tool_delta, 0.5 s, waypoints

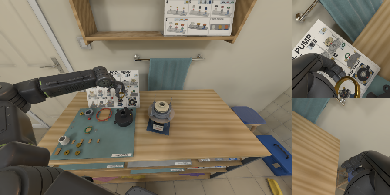R 478 230 146, 0 100 0, 31 0 95, 81, tips 13 -10 103, 18 89 104, 3 90 105, -11 90 102, -24 88 86. L -161 398 474, 0 100 0, -27 0 -96, 44, tips 13 -10 105, 20 -66 106, 5 -67 105, -9 -36 47, -18 -35 43. Base. Head 18 42. Camera 613, 0 67 74, 100 0 0

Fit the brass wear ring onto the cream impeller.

R500500500500500500500 L716493458500501544485t500491499i500505500m500505499r500501500l500500500 B500500500
